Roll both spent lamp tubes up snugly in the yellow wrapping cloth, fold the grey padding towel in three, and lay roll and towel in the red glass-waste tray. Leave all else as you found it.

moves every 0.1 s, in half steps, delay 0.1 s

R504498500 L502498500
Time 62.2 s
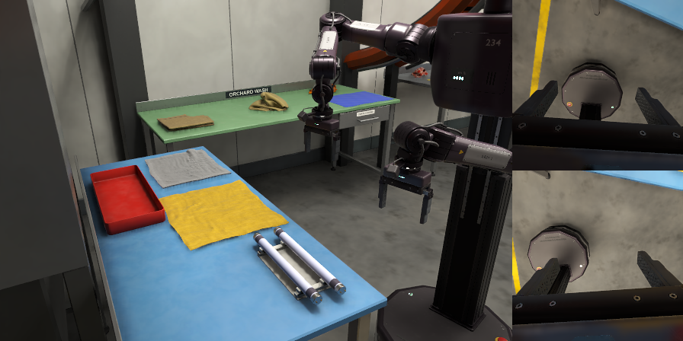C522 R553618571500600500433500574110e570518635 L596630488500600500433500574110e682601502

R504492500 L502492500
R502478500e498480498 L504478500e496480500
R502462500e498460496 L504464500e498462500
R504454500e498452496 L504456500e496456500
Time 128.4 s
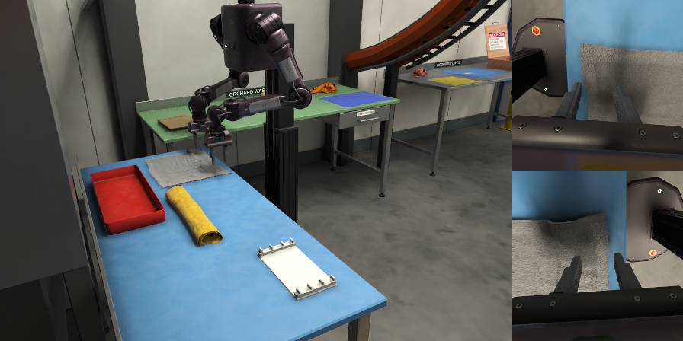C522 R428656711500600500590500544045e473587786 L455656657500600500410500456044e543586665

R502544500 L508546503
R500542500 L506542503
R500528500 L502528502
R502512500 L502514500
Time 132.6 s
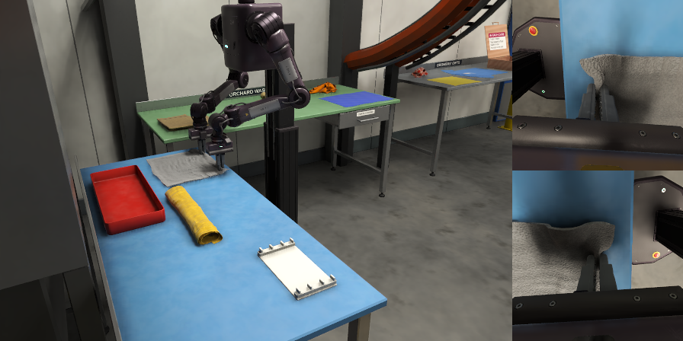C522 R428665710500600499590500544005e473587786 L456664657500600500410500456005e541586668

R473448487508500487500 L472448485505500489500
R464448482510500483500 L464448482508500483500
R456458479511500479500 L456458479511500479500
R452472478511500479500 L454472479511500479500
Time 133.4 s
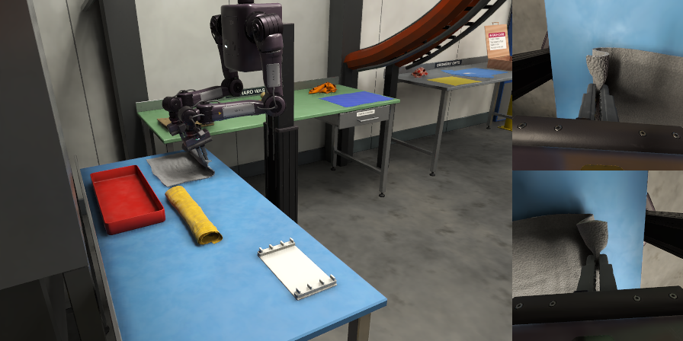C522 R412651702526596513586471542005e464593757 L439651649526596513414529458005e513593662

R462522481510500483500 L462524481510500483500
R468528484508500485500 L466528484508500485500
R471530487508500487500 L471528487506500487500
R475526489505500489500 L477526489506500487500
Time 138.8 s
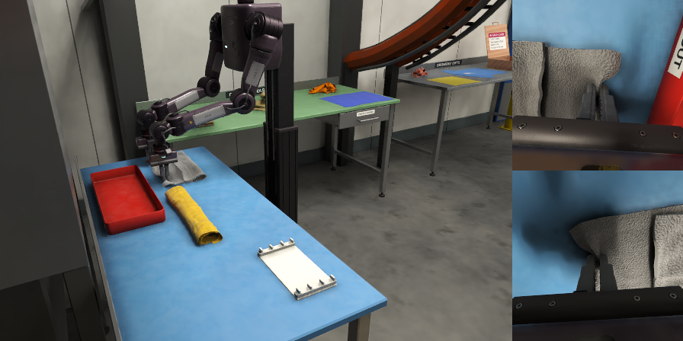C522 R373665683500600500590500544006e438588742 L400665630500600500410500456005e484588657

R502502502500500500506
hold
hold
R511478507498500504500 L511480505498500504500
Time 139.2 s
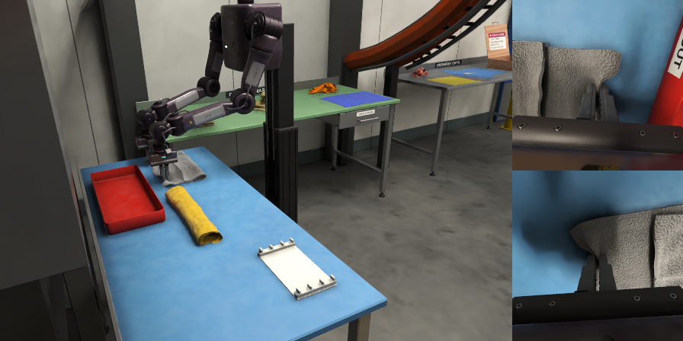C522 R373665683500600500590500544005e438588742 L400665630500600500410500456005e484588657

R521456512495500509500 L523456509495500507500
R534446518494500513500 L535444514492500513500
R544446521492500517500 L544446519490500517500
R550456524491500521500 L552458522490500519500e590514503
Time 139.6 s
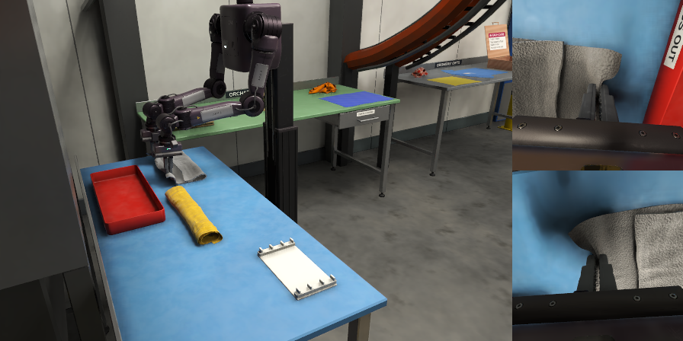C522 R378656686493600496589508544005e446591749 L405656632492600496411491456005e494591659

R552470524489500521500 L552470524489500521500e595508501
R554488524489500521500 L554486524489500521500
R554500524489500521500e524492591 L553500526489500521500
R551510526489500521500e511484592 L551510526489500521500
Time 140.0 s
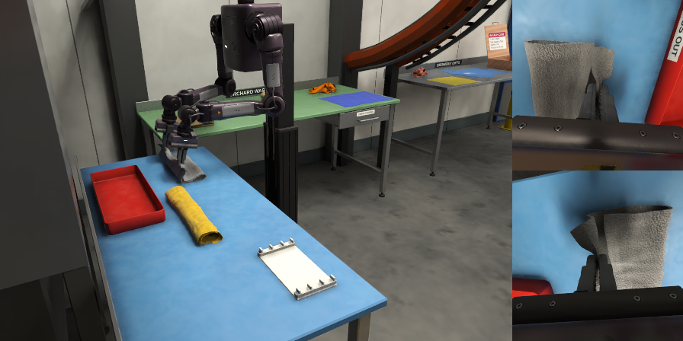C522 R389650691476596488587526543005e456593767 L417650638477596488413474458005e515593660

R550516524489500521500 L550516524489500521500
R548522522490500519500 L546522521490500519500
R542526519490500517500 L542526519492500517500
R536526516492500515500 L536526516492500515500
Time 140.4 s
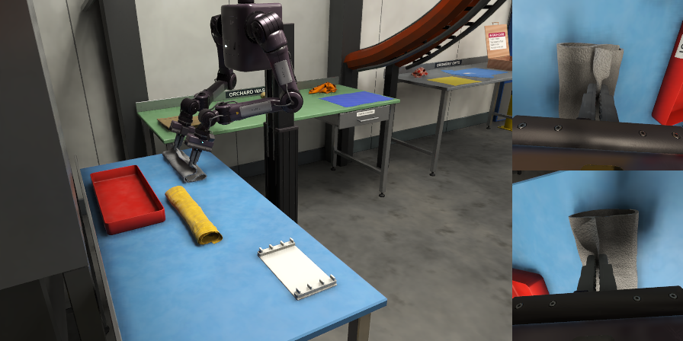C522 R400655697463591480581542540005e457589786 L427654643462591480419458460004e534590662

R531524514494500513500 L533524514492500513500
R517514508 L519514508
R505504505 L507504505
R502500500500500500500
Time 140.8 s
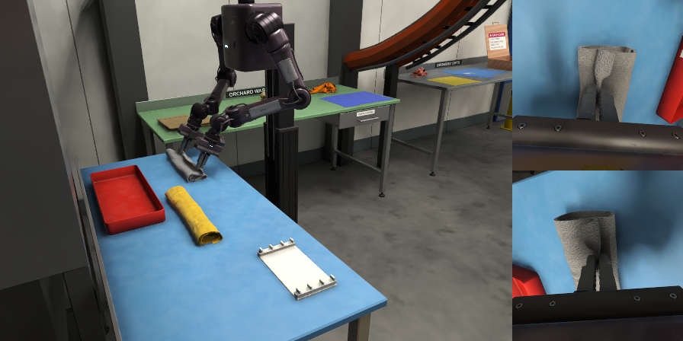C522 R405659699456587477578550538005e457586792 L432658646456587477422450462004e542586663

hold
hold
hold
hold
hold
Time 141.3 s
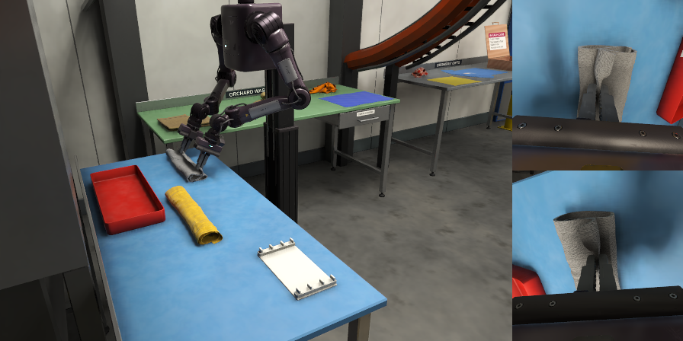C522 R405659699456587477578550538005e457586792 L432658646456587477422450462004e542586663

R502500500500500500540 L502500500500500502540
hold
hold
hold
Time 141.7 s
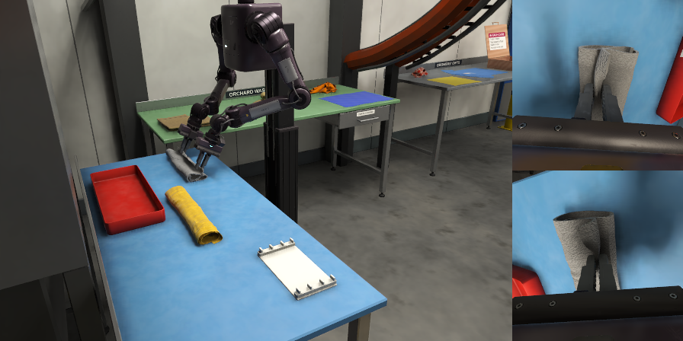C522 R405659699456587477578549538005e457586792 L432659646456587477422450462019e542586663

hold
hold
hold
hold
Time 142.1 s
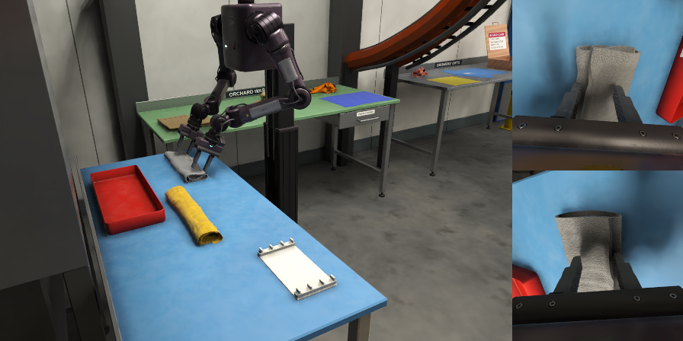C522 R405659699456587477578550538045e457586792 L432659646455586477422450462044e542586663

R502496502 L502496500500500498500e499502492
R507480505503500492500 L508480503505500491500e499502490
R515462508508500485500 L513464506508500485500
R517456508510500483500 L515456508508500483500
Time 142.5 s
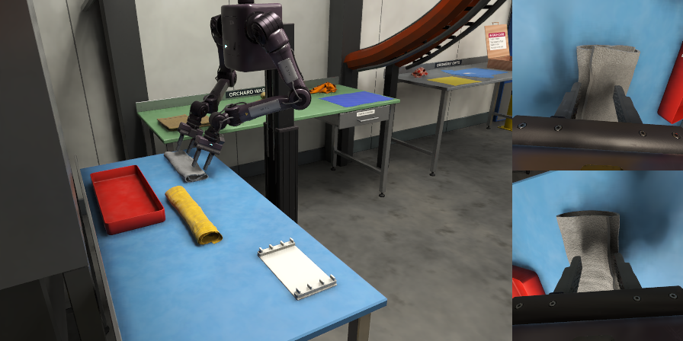C522 R406656700460589479580546539045e457586792 L433656646460589479420455461044e542586662

R517462508508500485500 L517460510508500483500
R509476505505500491500 L511476505505500491500
hold
hold
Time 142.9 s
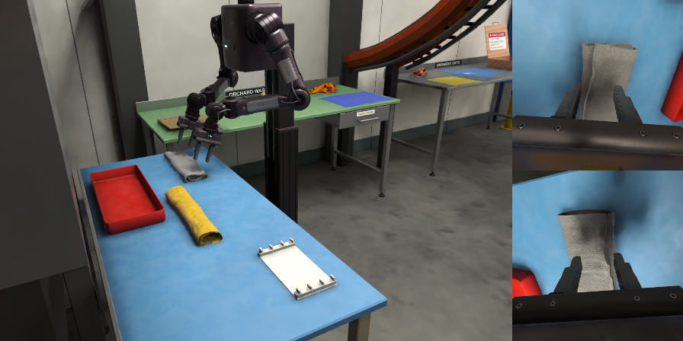C522 R408649701468593483584536541045e459586792 L436649648468593483416464459044e542587661

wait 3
L500500500
R500500498
L500498500
hold
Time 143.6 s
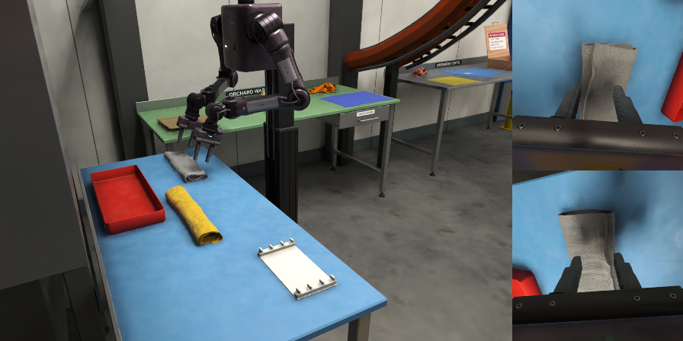C522 R408649701468593483584536541045e458586792 L436649647468593483416464459044e541587661

hold
R507490477503500492540 L505492478503500492540
R512484449508500485540 L506484452508500485540
R515478421511500479540 L508478428511500479540
R515472405513498475540 L512474413513498475540
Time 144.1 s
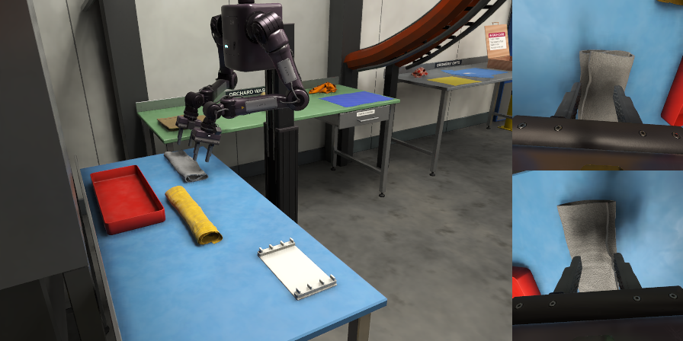C522 R409648695473595486586530542045e457589785 L436647642473595486414470458044e539588663

R518468399513498473532 L515470409515498474540
R519470404513498473500 L514470413513500473536
R517474423511500479500 L512476433511500477500
R514480447508500485500 L510482453508498485500
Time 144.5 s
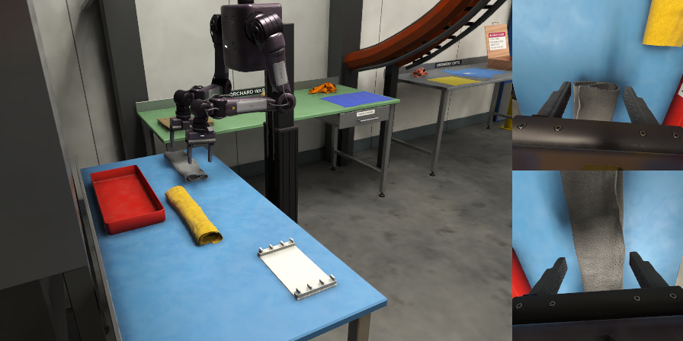C522 R413642674493600496589508545088e451593758 L439642623493600497411492456080e523592666

R509490477 L507488479503498492500
R502496496500500498500
R501498506 L502498504
hold
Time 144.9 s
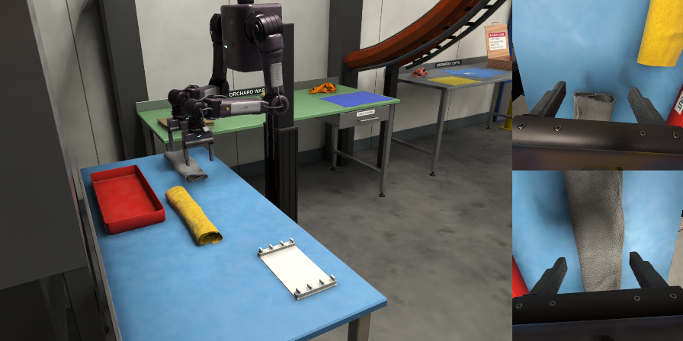C522 R415639666500600500589500545088e450592748 L440639616500600501411500455087e518593662

hold
hold
hold
hold
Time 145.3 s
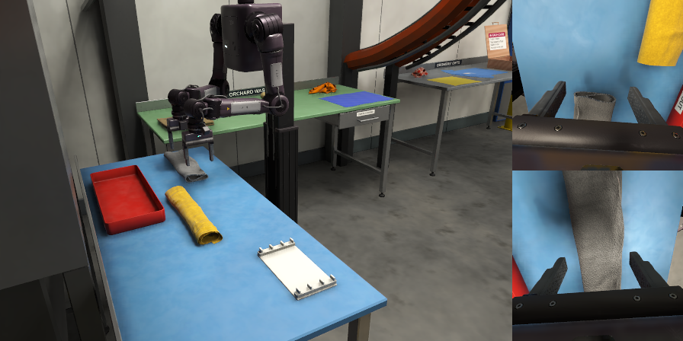C522 R415639666500600500589500545088e450592748 L440639616500600500411500455087e518593662

hold
R500500504 B501502500
B503509500
B506518500
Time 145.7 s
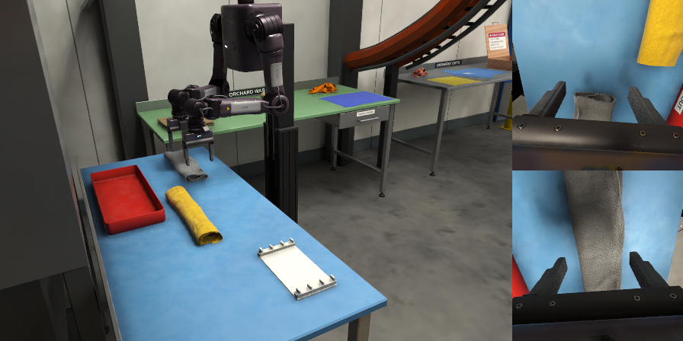C522 R415639666500600500589500545088e450592748 L440639616500600500411500455087e518593662

B510527500
B513534500
B515542500
R502498498 B517548500
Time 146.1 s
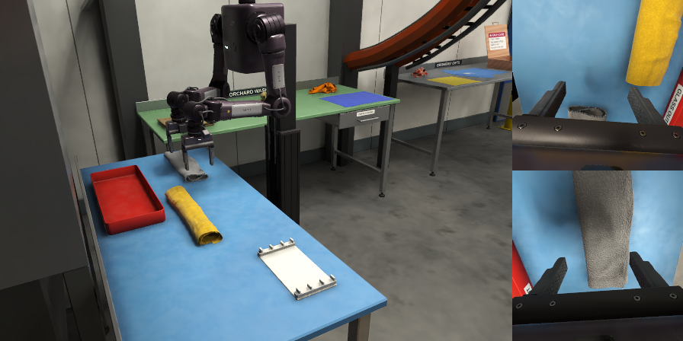C522 R416639652500600500589500545088e451592736 L442639602500600500411500455087e519593650

B519552500
B520555501
B521557501
B522558500
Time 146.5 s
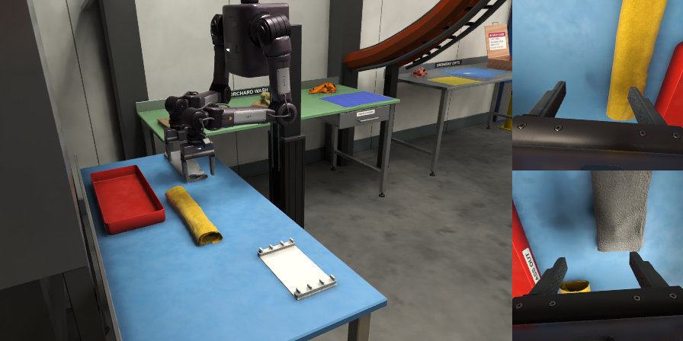C522 R420639627500600500589500545088e455592712 L446639577500600500411500454087e523593626

B521557500
B520555500
B519551500
B517546500
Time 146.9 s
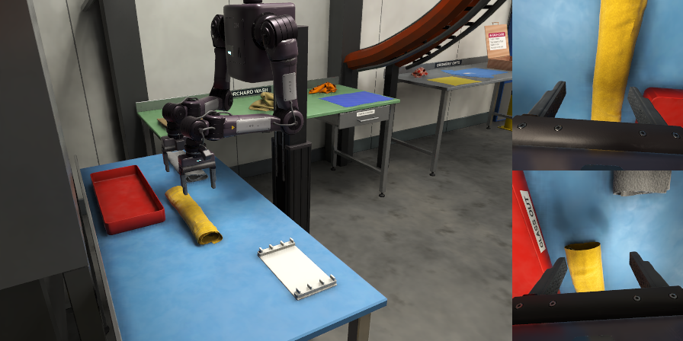C522 R424639599500600500589500545088e458592685 L449639549500600500411500454087e526593599

B514540500
B511532500
B509524501
B506516501
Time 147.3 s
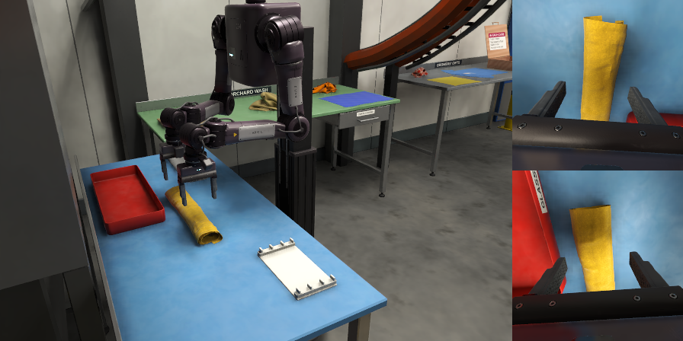C522 R427639582500600500589500545088e461592666 L452639532500600501411500454087e529593580

B503507500
hold
hold
hold
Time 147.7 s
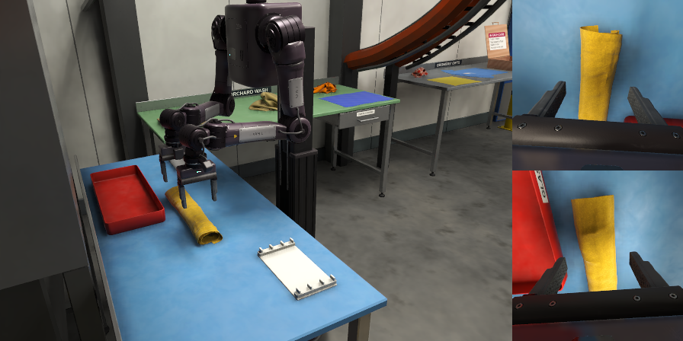C522 R427639579500600500589500545088e462592662 L452639529500600500411500454087e530593575

hold
hold
hold
hold
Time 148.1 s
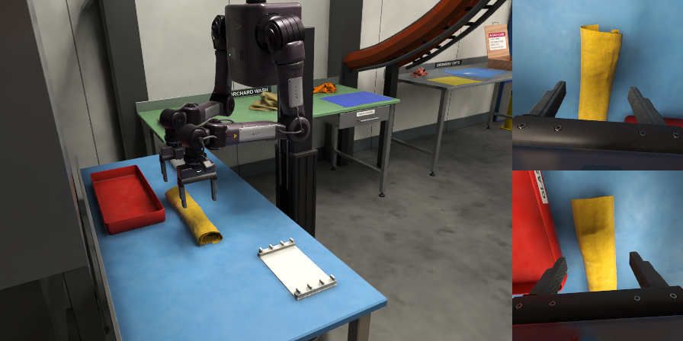C522 R427639579500600500589500545088e462592661 L452639529500600500411500454087e530593575

hold
hold
hold
hold
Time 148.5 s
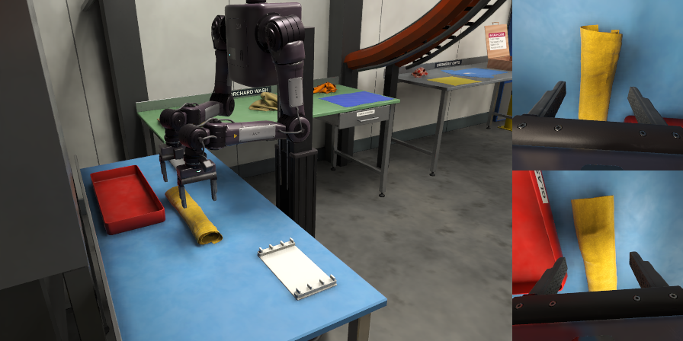C522 R427639579500600500589500545088e462592661 L452639529500600500411500454087e530593575

hold
R500526502500500498496 L500526504500500498496
R500552504500500496500 L499552506500500496500
R500566504500500496500 L497564506502500496500
R498568504500500498500 L498566504
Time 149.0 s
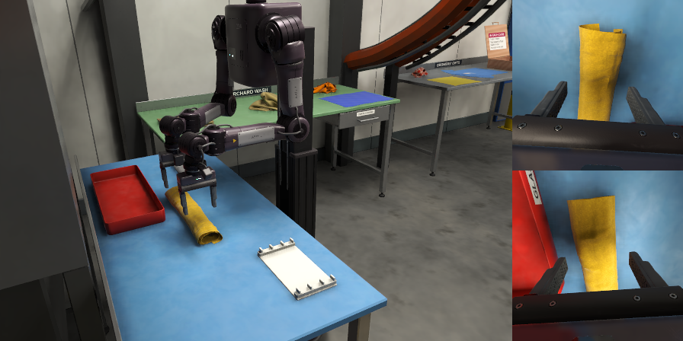C522 R427647579502600501589498545084e463592660 L452647530502600501411502454083e529593575

R498562504e507498491 L500562502500500498500
R502552502500500500500e503498494 L502554502
R502546502 L502544504
R500536502 L502534504
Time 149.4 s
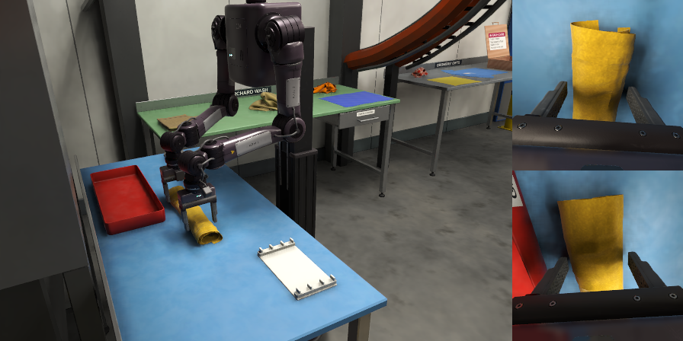C522 R426661580503600502589497545084e466591658 L452661530504600502411504454083e526593576

R500518502 L502518502
R502504502
L500498502
hold
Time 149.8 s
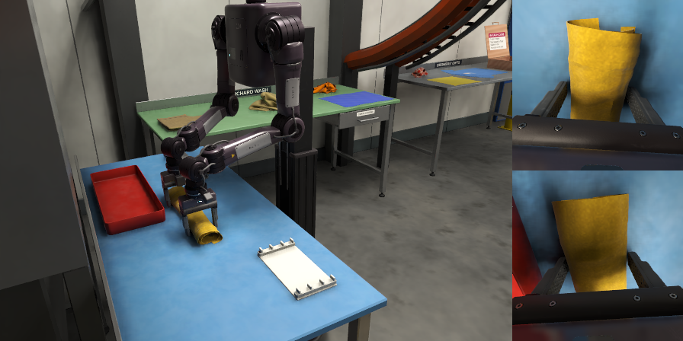C522 R426665580503600501589497545084e466591657 L452665530503600502411504454083e525593577

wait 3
R500498504
hold
R502498502
hold
hold
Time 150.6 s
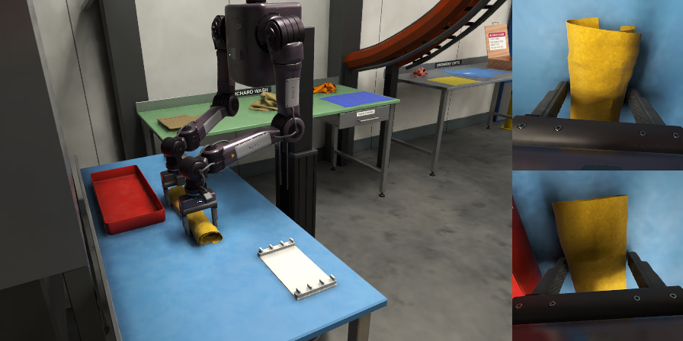C522 R426664580503600501589497545084e466591657 L452664530503600502411504454083e525593577

R500498502500500500497 L502498504500500500497
R500498502500500500496
L500498502
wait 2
R502498502500500500497 L502498502500500502497
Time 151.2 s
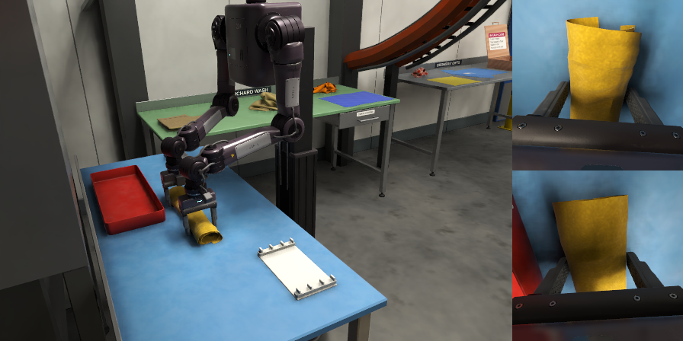C522 R426664580503600502589497545080e466591657 L452664530503600502411504454080e525593577

hold
R502500502500500500497 L502498502498500500497
hold
R500498502500500500497 L502498502500500500497
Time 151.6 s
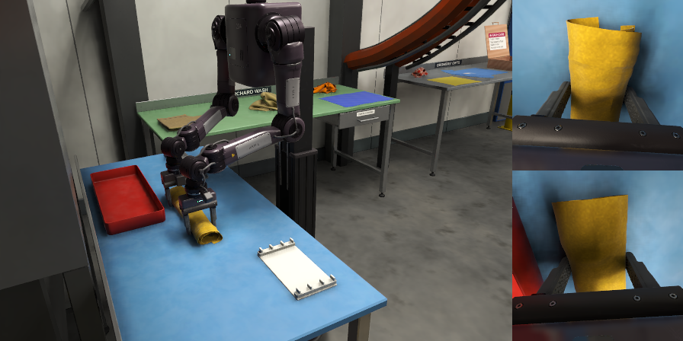C522 R426665580503600502589496545074e466591657 L452664530503600501411503454074e525593577

hold
R500498502498500500497 L500500502500500500497
hold
R502500502500500500497 L500498502500500500497
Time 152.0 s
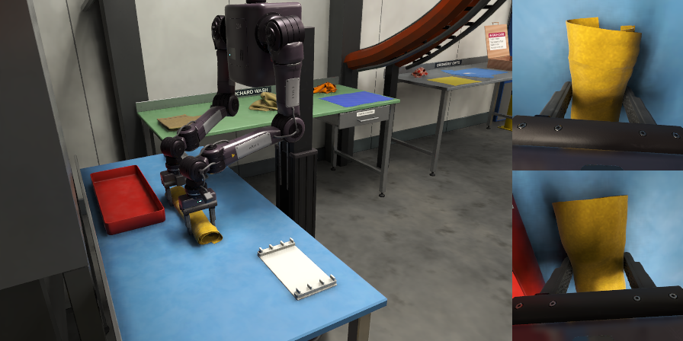C522 R426664580503600501589497545068e466591657 L452665530503600501411503454068e525593577

hold
R502498502500500500497 L502498502500500500497
hold
R502498502500500500497 L502498502500500500497
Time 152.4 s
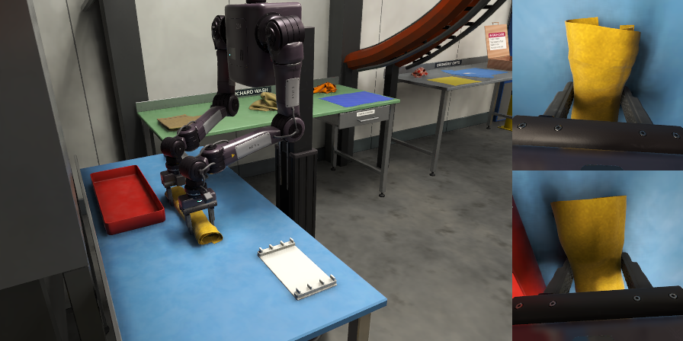C522 R426664580503600501589496545062e466591657 L452664530503600502411503454063e525593577

hold
R500500502500500500497 L500498502500500500497
hold
hold
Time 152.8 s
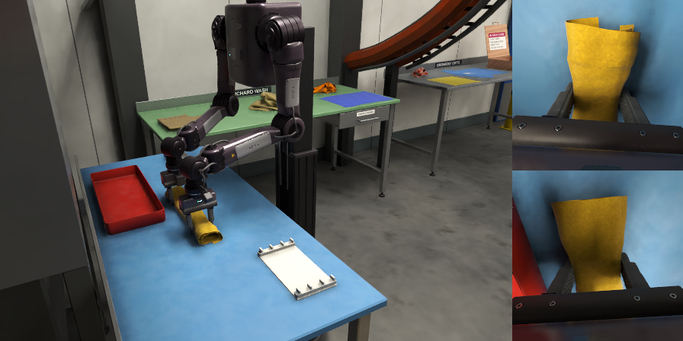C522 R426664580503600502589496545058e466591657 L452664530503600502411504454058e525593577

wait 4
Le507500491
hold
hold
R502486502 L502486502e503500492
